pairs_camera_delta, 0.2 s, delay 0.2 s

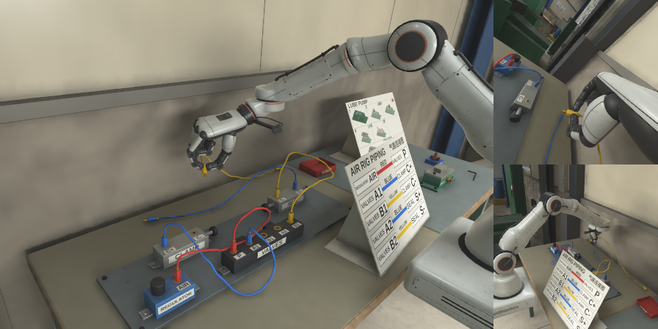R -135 12 1018, -41 85 33, -80 -16 -58, 0, tips 25 45 155, 27 73 158, 7 57 91, -14 59 85, -30 57 77. Base. Camera 627, 5 -91 -42

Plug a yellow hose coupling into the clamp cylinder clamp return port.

position x=-1 y=+0 z=-33 rotation rx=+9.6 ry=-14.6 rz=+0.3 thumb thumb_x=+1 thumb_y=+15 thumb_z=-6 index index_x=+3 index_y=-14 index_z=-9 middle middle_x=+0 middle_y=+1 middle_z=+1 ring ring_x=+0 ring_y=-1 ring_z=+0 little little_x=+0 little_y=+0 little_z=+0 | base forward=+0 left=+0 turn_left=+0.0
